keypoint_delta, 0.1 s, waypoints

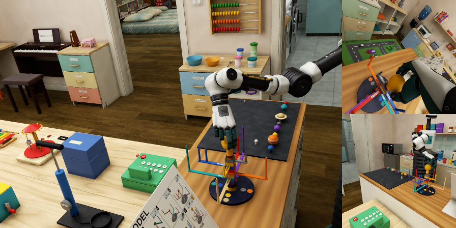R 130 660 988, 0 100 0, 5 0 -100, 51, tips 14 12 125, 24 78 126, 6 78 126, -9 40 66, -21 39 59. Base. Camera 894, -6 46 88, 99 13 0

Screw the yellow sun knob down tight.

R500500500525500484476500516t501511499i499495499m500493498r500501498l500500498 B500500500
